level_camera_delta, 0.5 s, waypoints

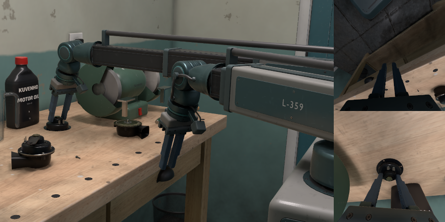R -343 372 1517, -25 93 26, -71 0 -70, 38. L 16 376 1102, -17 95 26, -83 0 -55, 15. Camera 1289, 1 22 98, 100 -4 0

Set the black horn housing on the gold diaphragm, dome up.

R500490500500500500492 L500490500
